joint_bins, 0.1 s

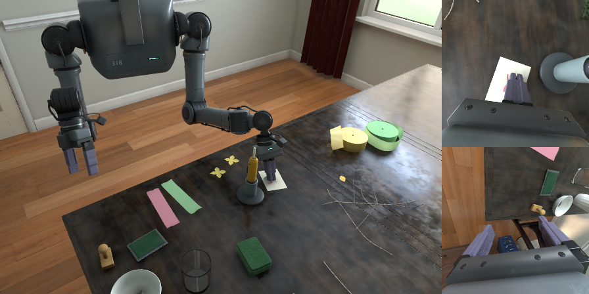R joints 10 0 -1 133 0 -115 56, 468 -239 174, 46 0 -89, 73 58 37, 94. L joints 14 -9 18 104 46 -84 116, 541 365 22, 50 1 -86, 3 -100 0, 2. Torso joints 338. Base. Camera 1293 -119 828, -74 28 -61, 35 94 1

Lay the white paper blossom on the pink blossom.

128 128 128 128 128 128 128 255 128 128 128 128 128 128 128 34 128 128 128 128
